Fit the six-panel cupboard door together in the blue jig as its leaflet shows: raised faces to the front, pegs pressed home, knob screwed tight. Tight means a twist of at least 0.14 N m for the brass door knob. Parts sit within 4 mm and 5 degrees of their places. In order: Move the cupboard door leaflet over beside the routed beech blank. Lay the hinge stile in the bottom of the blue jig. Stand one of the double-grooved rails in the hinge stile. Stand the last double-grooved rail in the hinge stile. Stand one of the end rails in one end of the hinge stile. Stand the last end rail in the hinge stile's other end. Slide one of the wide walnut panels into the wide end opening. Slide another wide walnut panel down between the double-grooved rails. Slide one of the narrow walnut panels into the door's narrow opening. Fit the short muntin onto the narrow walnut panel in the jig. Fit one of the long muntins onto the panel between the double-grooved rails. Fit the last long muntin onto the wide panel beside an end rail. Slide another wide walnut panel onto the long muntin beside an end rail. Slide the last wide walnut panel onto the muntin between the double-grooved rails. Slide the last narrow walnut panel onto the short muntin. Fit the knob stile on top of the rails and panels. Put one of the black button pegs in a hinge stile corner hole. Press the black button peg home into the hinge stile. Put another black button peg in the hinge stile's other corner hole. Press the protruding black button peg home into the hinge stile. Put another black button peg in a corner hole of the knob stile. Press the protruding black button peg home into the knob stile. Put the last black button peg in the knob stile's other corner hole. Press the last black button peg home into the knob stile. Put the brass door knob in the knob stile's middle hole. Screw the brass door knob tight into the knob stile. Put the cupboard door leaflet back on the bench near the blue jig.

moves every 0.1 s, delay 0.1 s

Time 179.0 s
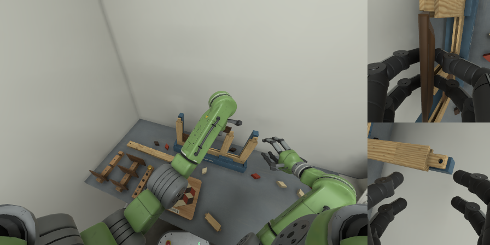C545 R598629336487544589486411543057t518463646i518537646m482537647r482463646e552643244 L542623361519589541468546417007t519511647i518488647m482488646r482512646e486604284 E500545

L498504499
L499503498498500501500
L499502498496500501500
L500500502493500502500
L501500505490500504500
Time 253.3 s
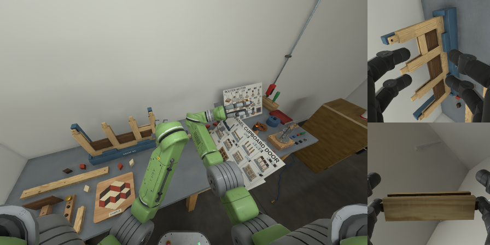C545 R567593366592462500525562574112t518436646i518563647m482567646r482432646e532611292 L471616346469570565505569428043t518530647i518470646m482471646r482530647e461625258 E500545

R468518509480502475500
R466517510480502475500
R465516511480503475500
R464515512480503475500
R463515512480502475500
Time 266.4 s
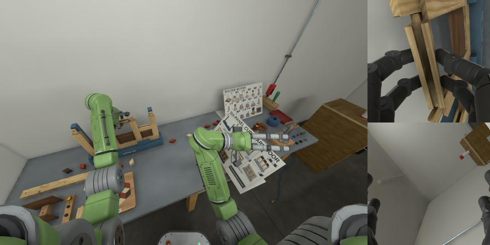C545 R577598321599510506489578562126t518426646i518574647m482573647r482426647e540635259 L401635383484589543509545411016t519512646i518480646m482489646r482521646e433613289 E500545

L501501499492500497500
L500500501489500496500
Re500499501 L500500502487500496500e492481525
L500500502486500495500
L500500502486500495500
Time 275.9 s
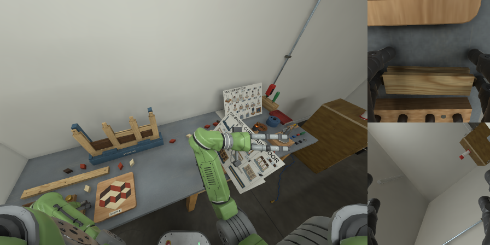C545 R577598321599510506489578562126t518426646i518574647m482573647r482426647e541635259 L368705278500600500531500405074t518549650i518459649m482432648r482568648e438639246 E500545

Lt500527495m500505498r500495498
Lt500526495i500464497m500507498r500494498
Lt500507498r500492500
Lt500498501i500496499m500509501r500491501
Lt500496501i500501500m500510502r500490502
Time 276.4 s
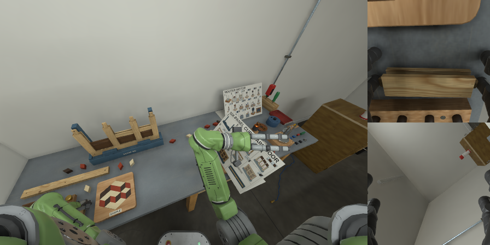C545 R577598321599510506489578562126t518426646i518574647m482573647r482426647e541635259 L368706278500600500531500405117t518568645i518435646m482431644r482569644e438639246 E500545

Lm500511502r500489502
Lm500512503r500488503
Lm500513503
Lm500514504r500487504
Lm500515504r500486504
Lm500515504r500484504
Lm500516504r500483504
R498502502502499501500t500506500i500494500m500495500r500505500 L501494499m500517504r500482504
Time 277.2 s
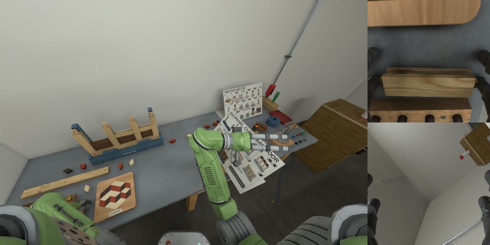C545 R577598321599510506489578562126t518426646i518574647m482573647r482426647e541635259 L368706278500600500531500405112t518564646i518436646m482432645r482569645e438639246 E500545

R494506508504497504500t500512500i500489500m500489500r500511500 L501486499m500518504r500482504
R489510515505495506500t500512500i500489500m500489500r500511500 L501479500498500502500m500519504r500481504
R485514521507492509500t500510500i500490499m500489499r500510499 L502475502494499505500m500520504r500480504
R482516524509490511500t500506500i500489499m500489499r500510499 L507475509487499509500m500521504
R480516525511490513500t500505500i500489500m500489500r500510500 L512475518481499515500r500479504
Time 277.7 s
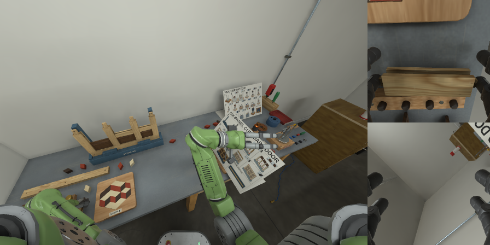C545 R572603328598517514478572566106t518439647i518561647m482561647r482439647e539635262 L368698279496600496531498405112t518564646i518436646m482432645r482568645e440638246 E500545

R478516524511490515500t500505500i500488500m500488500r500512500 L518474526478500519500m500522504r500478504
R476516523511489516500t500506500i500487500m500487500r500512500 L522472533479501521500m500523504r500477504e503498514
R475516521510489516500t500507500i500488500m500488500r500511500 L526471536482502521500m500524504r500476504e502497518
R473514518510490516500t500508500i500488500m500488500r500512500 L528471536486503520500m500525504r500475504e502496520
R470513515509491517500t500509500i500488500m500488500r500512500 L529472535489504519500
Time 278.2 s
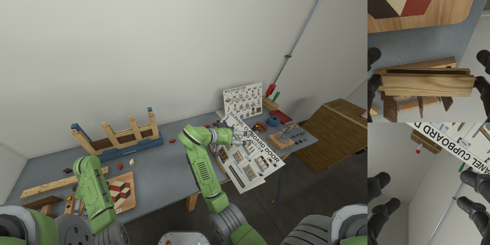C545 R559612342586536536450548572079t518448647i518543646m482543646r482455647e535635265 L377683292464585462536475410112t518564646i518436646m482432646r482568646e442635252 E500545

R468512512508491518500t500509500i500490500m500494500r500512500 L530474535491506519500m500526504r500474504
R467511509507492518500t500509500i500495500m500495500r500505500 L531474534493508519500m500527503r500473503
R466510506506493517500t500510500i500497500m500496500r500504500 L533475534495509519500m500528503
R464508503505494517500t500501500i500498500m500498500 L535476532498511519500m500529503r500472503
R463506501504495517500t500507498i500487497m500487497r500514497 L536477530500514520500r500471503
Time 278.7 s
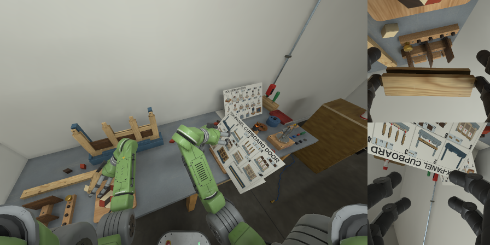C545 R540619349565553554429519568053t518462647i518532647m482532647r482468647e533634265 L392668311432560457534474410112t518564646i518436646m482432646r482568646e446633261 E500545

R463505498503495517500t500503500i500499500m500499500r500501500 L538478528501516521500m500530503r500470503
R463505495502495516500t500505500 L540479525503519521500m500531503
R463504493502496515500i500502501m500501501r500498501 L540481523505521520500m500532503r500469503
R463503492501497515500t500503500i500503500m500503500r500497500 L539484519507523519500r500468503
R462502491500497515500t500502500 L538487516508524519500m500533503r500467503
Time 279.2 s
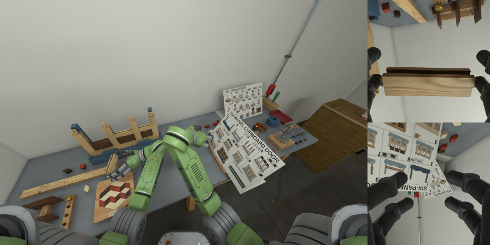C545 R519622348543566561422494562044t518468646i518528646m482528646r482472647e529631264 L411656327406530485512487402112t518564646i518436646m482432646r482568646e454634261 E500545

R463501490499497515500i500502500m500502500r500498500 L536489512509525518500m500534503
R463501489499498514500 L534491510509526516500m500535503r500466503
R463501488498498514500 L533493508509527515500r500465503
R464500488497498515500 L533494507510527515500m500536502
R464500487497498515500 L533495505510527514500m500537502r500464502
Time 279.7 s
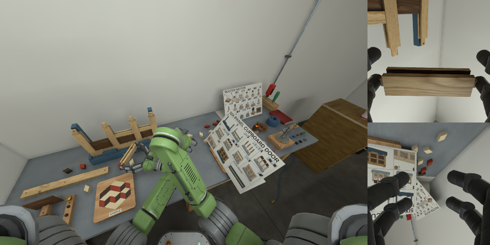C545 R498624343522575562424474559044t518470646i518530646m482530646r482470646e525627264 L431649336405498531469501405112t518564646i518436646m482432646r482568646e454638249 E500545

R464500487497498516500 L533496504510527514500m500538502r500463502
R465500486496498516500 L533497504511528513500m500538502r500462502
R466500486495498517500e497496501 L535497504511528513500m500539502r500461502
R467500487493498519500e499498502 L537497503510528513500m500540502
R474501490493498518500e503499502 L536498503509525511500r500460502
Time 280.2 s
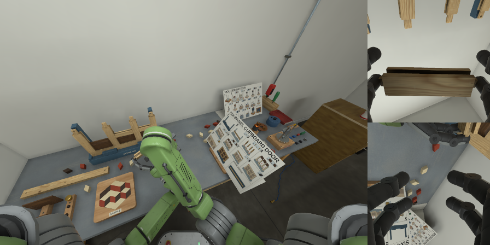C545 R478624336498583556432458560044t518470646i518530646m482530646r482470646e523624263 L450646340435468568427505432112t518564646i518436646m482432646r482568646e448639240 E500545

R484501494494498515500e506500502 L534498504507520508500m500541502r500459502
R493502497496499511500e506502502 L526498503504513506500
R499500499e504501501 L512499501m500542501r500458501
R501500499499500502500e502500501
Re501500501 L499499499m500543501r500457501
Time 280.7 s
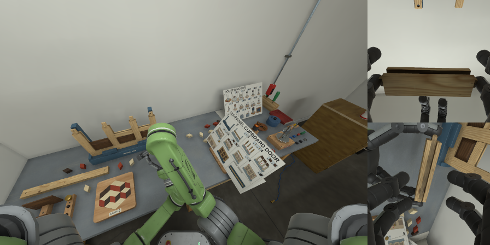C545 R469625333478585549442449563044t518470646i518530646m482530646r482470646e524624264 L466644342462453580410500457112t518564646i518436646m482432646r482568646e447640238 E500545

hold
Lm500544501r500456501
hold
Lm500545501r500455501
L500500499
Lm500546501r500454501
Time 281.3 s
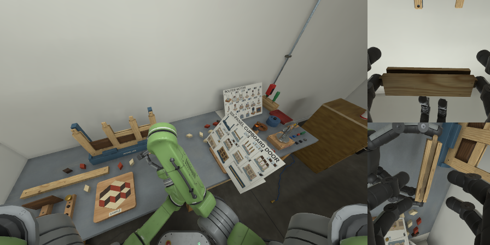C545 R469625333477585548442449563044t518470646i518530646m482530646r482470646e525624264 L465644342462453580410499457112t518564646i518436646m482432646r482568646e447640238 E500545

L500499499
L500499499
hold
R500501500
R498511504
R497522508501499501500
R496523510
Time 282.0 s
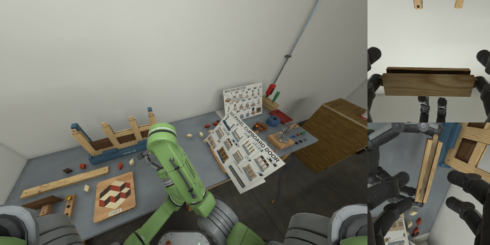C545 R469627334477585548442449563044t518470646i518530646m482530646r482470646e525625264 L465644343462453580410499457112t518564646i518436646m482432646r482568646e447640238 E500545

R496520509
R496517508
R496515508
R497509504
hold
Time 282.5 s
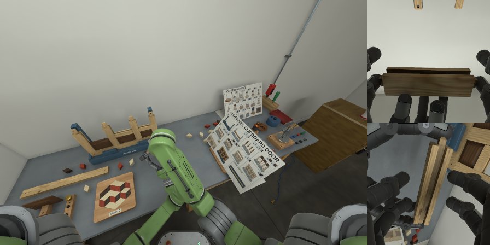C545 R467638340477584548442448563044t518470646i518530646m482530646r482470646e525629265 L465644342462453580410499457112t518564646i518436646m482432646r482568646e447640238 E500545

R501500499
hold
R501499499t500502500i500498500m500498500r500503500
Rt500505500i500496500m500496500r500505500
Ri500496500m500496500
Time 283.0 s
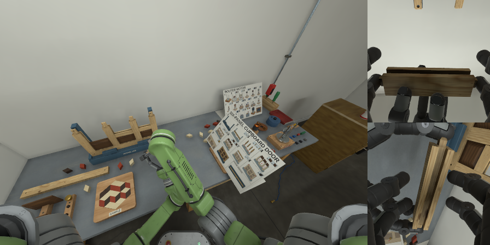C545 R466639340476584548442448562042t518471646i518529646m482529646r482471646e526630265 L465644343462453580410499457112t518564646i518436646m482432646r482568646e446640238 E500545

Rt500505500i500496500m500496500r500505500
Rt500505500i500496500m500496500r500505500
Ri500496500m500496500r500505500
Rt500504500i500496500m500496500r500500501
Rt500504500i500501500m500496500r500499500
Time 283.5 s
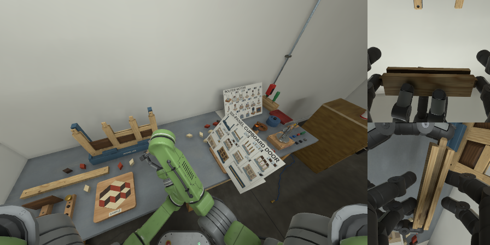C545 R466639340476584548442448562029t518479646i518524646m482523646r482477647e526630265 L465644343462453580410500457112t518564646i518436646m482432646r482568646e447640238 E500545

Rt500504500i500501500m500496500
Rt500504500m500496500
Rt500504500m500496500
Rt500504500m500496500
Rt500504500m500496500
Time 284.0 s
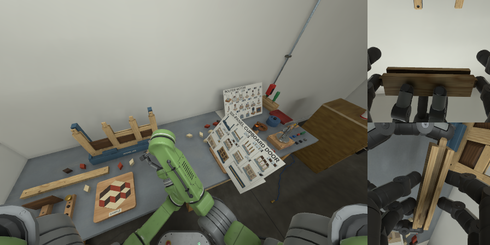C545 R466639340476584548442448562023t518485646i518525647m482518646r482476647e526630265 L465644343462453580410500457112t518564646i518436646m482432646r482568646e447640238 E500545

Rt500504500m500496500
Rt500499500m500496500
Rt500499500m500496500
Rt500506498i500493498m500494498r500508498
Rt500517493i500478492m500480490r500523492
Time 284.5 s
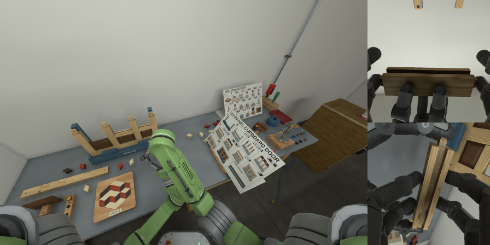C545 R466639340476584548442448562023t518486647i518525646m482513647r482476647e526630265 L465644343462453580410499457112t518564646i518436646m482432646r482568646e447640238 E500545

Rt500525487i500466484m500468481r500535483
Rt500526485i500464482m500465478r500537481
hold
Rr500535482
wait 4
R500498499
hold
hold
Lt500506500i500493500m500540505r500460505
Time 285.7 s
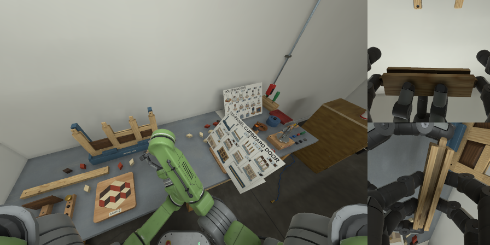C545 R466639340476584548442448563016t519489646i518521645m482512646r482479646e525630265 L465644343462453580410500457112t518564646i518436646m482432646r482568646e447640238 E500545

Lt500509500i500490500m500535508r500465508
Lt500508500m500532508r500467508
R501499498 Lm500530507r500469508
Lm500528506r500470507
Lm500527506r500471506
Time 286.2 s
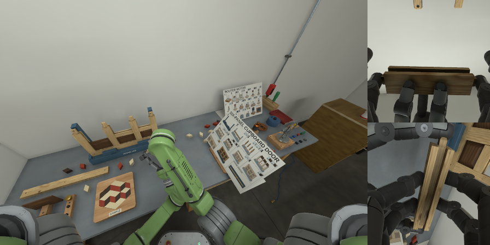C545 R466638341476584549442447563016t519489646i518522645m482512646r482480646e525630265 L465644342462453580410500457126t518574646i518426646m482432649r482569649e447640238 E500545

Lm500526506r500472506
Lm500525505r500473505
Lm500524505r500474505
Lm500522504r500475505
Lm500521504r500476505
R499497502 L502502495m500520503r500477504
R495491511 L507507486m500519503r500478504
R496482517499501500500 L506507480500499496500m500517503r500480503
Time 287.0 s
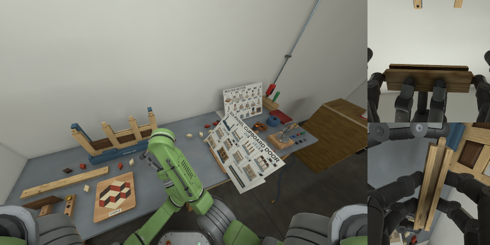C545 R465638342476584549442448562016t518489646i518521645m482512646r482480646e525629265 L466645341462453580410500457126t518574646i518426646m482438651r482564650e446640238 E500545

R501473516497503501500 L498501480498495489500m500497499r500496500
R510465512497505501500 L486490483497491484500m500482496r500518496
R518460509498505501500 L473479488496489481500m500479495r500523495
R524459507498505500500 L465471491496489480500r500520495
R528459507498505500500e501476516 L461468492497490481500m500492497e490485486
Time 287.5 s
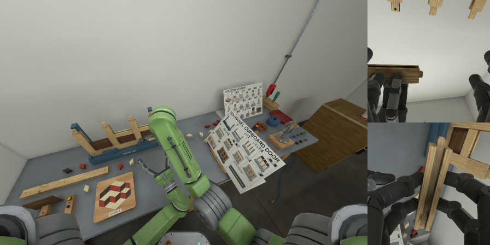C545 R470621349478586546447450568016t518489646i518521645m482512646r482480646e521619274 L458642332443469576418518446126t518573647i518426646m482431649r482567649e442639234 E500545

R531463507498506500500 L461469493497490482500
R534466510498507500500 L460469495497490481500
R538477512498509499500 L461468495497489481500
R541489515499510499500e516482501 L461468494496489481500e504498493
R539505518500511498500e516494499 L460468493496489481500e508502497
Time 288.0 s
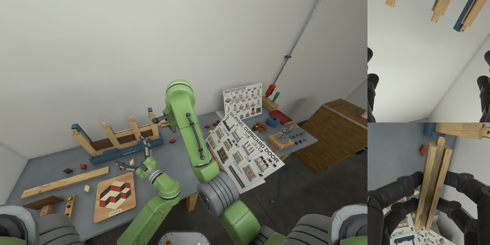C545 R487606355485588546456452576016t518489646i518521645m482512646r482480646e524607280 L437628330424497565439539431126t518574646i518426646m482426647r482574647e439633227 E500545

R533521519500511498500e511509501 L461468493497489480500e514501504
R526532519501511498500e505509502 L460468493496489480500e518500513
R519537519501510498500 L460468493496489480500
R514536517502508498500 L463470492497490482500
R510532514502506498500i500466483r500533483 L469475493497492485500
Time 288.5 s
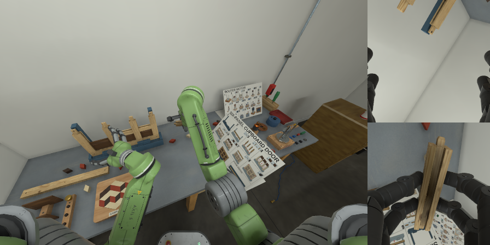C545 R502620366496588547470454584016t518489646i518521645m482512646r482480646e530609280 L415612326418529549470551419126t518574646i518426646m482426647r482574647e445632230 E500545

R506521509 L479482494498495490500
R503509503 L490491496
R501501499501501500500
hold
hold
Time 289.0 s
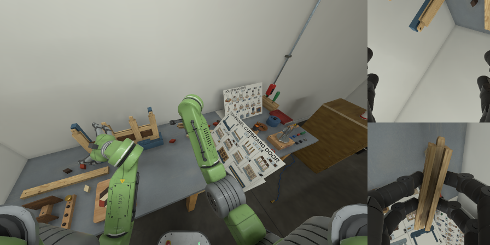C545 R504627370500587549473453584016t518489646i518521645m482512646r482480646e531614280 L407606324419540544481551416126t518574646i518426646m482426647r482574647e449629237 E500545

hold
hold
hold
hold
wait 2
B501505503
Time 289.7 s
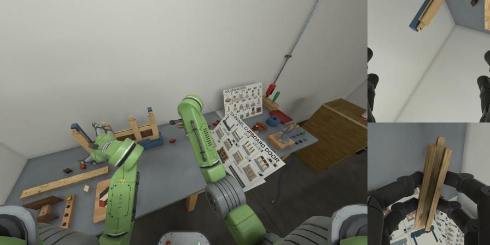C545 R504627370500587549474453584016t518489646i518521645m482512646r482480646e531614280 L407606324419540543481551416126t518574646i518426646m482426647r482574647e449629237 E500545

R500500499 B502513508
B503522514
B504531520
B505540525
B505547529
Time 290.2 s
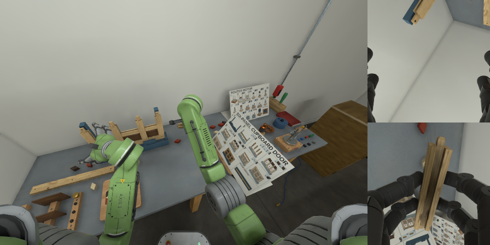C545 R503627370499587549474453584016t518489646i518521645m482512646r482480646e528614280 L406606325419540543480551417126t518574646i518426646m482426647r482574647e446629238 E500545

B505552533
B506556536
B507559537
B507561539
B506561539
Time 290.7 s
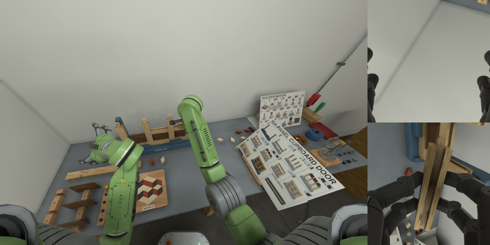C545 R504627370500587549474453584016t518489646i518521645m482512646r482480646e531614280 L407606324419540543481551417126t518574646i518426646m482426647r482574647e449629237 E500545

B506560538
B506557536
B506553533
B505546529
B505539525
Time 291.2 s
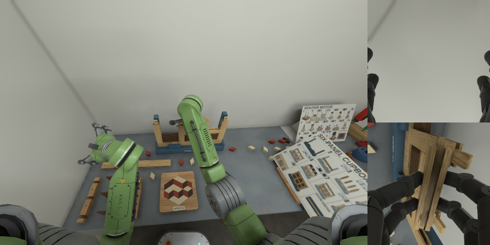C545 R505627369500587549473453584016t518489646i518521645m482512646r482480646e532614279 L408607324420540543481552416126t518574646i518426646m482426647r482574647e450629237 E500545

B504532521
B503523515
B502513508
hold
hold
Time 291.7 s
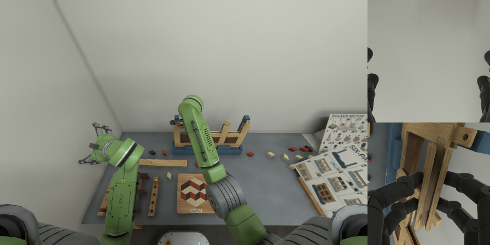C545 R505627370500587549473453584016t518489646i518521645m482512646r482480646e533614279 L409607324420540544481552417126t518574646i518426646m482426647r482574647e451629237 E500545

hold
hold
hold
hold
hold
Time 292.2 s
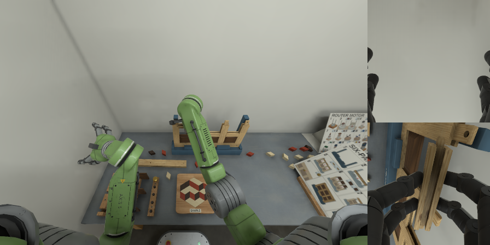C545 R504627370500587549474453584016t518489646i518521645m482512646r482480646e530614280 L407606324419540543481551417126t518574646i518426646m482426647r482574647e448629237 E500545

hold
hold
hold
R504498507
R505497516
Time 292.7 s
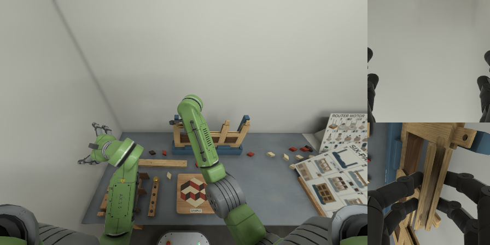C545 R504627370500587549473453584016t518489646i518521645m482512646r482480646e531614280 L407606324419540543481551417126t518574646i518426646m482426647r482574647e449629237 E500545

R504498521
R503500519
R503500511
hold
hold
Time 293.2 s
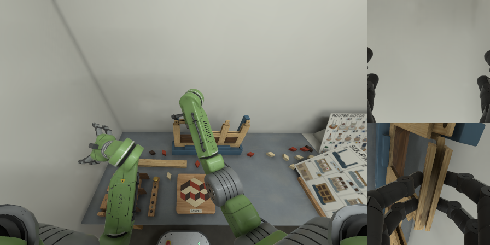C545 R506627378500588548474454585016t518489646i518521645m482512646r482480646e531611286 L408607324419540543481551416126t518574646i518426646m482426647r482574647e449629237 E500545

hold
hold
hold
R499504504499501505500
R499508507498503509500
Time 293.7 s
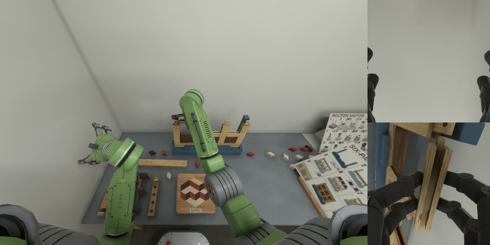C545 R506627379500587549474453584016t518489646i518521645m482512646r482480646e530611286 L407606324419540544481552417126t518574646i518426646m482426647r482574647e449629237 E500545

R500509507498503508500
R500507504499502505500
R501506501
R503505499
R503503498500500498500
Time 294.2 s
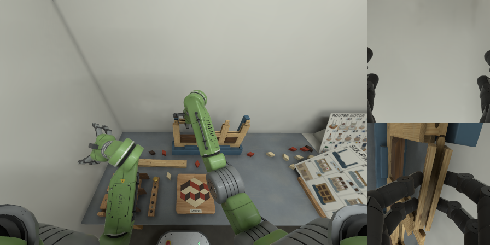C545 R505631381492588546482453586016t518489646i518521645m482512646r482480646e532612288 L407606324419540543481551416126t518574646i518426646m482426647r482574647e449629237 E500545

R502502499500500496500
R500503499500500495500
R499503499500500495500
R499504498500500496500
R499505497
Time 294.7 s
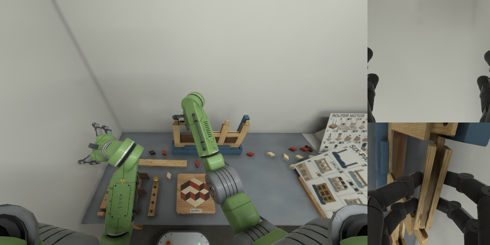C545 R506634382498589546479455587016t518489646i518521645m482512646r482480646e531612288 L407606324419540543481551417126t518574646i518426646m482426647r482574647e449629237 E500545

R500505495499500500500
R500504495498500500500
R501502497494500500500
R501501500490500500500
R500500502487500501500
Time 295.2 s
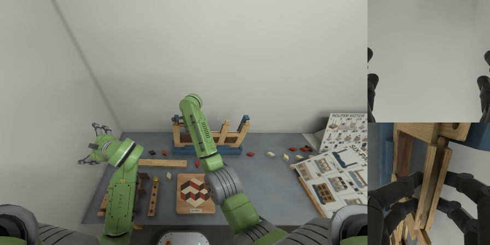C545 R505636380500591542478459588016t518489646i518521645m482512646r482480646e530612288 L407606324419540544481552417126t518574646i518426646m482426647r482574647e449629237 E500545

R500500503486500500500
R501501503485500500500
R501501503485500500500
R501500502486500501500
R500499501488499501500
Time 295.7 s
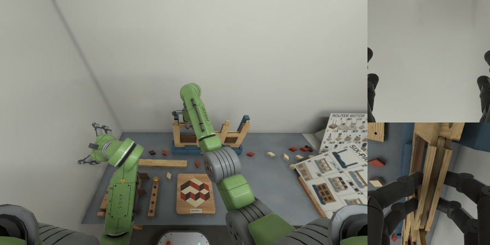C545 R505637381500598517478483596016t518489646i518521645m482512646r482480646e529598300 L408606324419540544481551417126t518574646i518426646m482426647r482574647e449629237 E500545

R501501500492500500500
R501503500496500500500
R501503499t500526485r501533484
hold
hold
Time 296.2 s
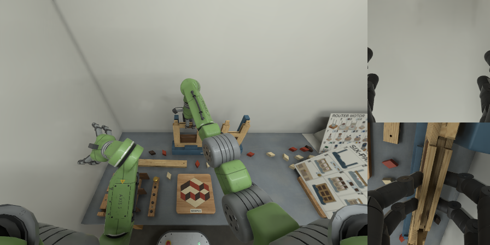C545 R505639382499600504478496597016t518489646i518521645m482512646r482480646e528590306 L407606324419540543481551417126t518574646i518426646m482426647r482574647e449629237 E500545

hold
R500511499
R500523499
R501529499
R501529499
